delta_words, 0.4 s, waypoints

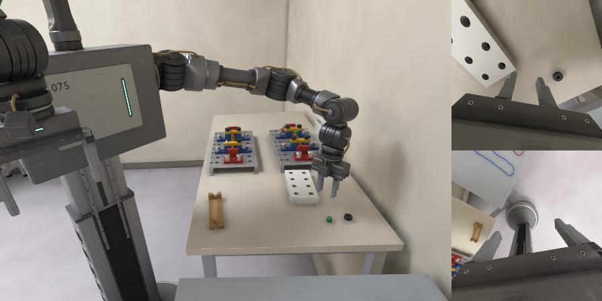R -283 221 352, 0 100 0, -71 -1 -70, 110. L 318 540 757, -1 100 0, 63 1 -77, 40. Camera 611, -3 43 90, 100 6 0

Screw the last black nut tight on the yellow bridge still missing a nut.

R near 1 tipaway 0 L right 50 down 28 near 66 ccw 15 tipright 1
